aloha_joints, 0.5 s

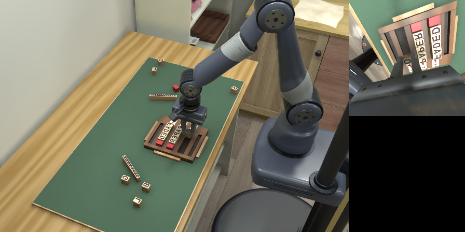R joints -15 29 107 0 43 -71, 412 95 69, 1 0 -100, 100 -6 1, 23. Torso joints 528. Base. Camera 151 1019 1079, 23 -68 -70, -94 -33 1
[-0.266, 0.510, 1.867, -0.006, 0.758, -1.239, 0.21, 0.528, 0.000, 0.000, 0.000]

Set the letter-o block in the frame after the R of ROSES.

[-0.257, 0.524, 1.870, -0.006, 0.741, -1.246, 0.09, 0.528, 0.000, 0.000, 0.000]
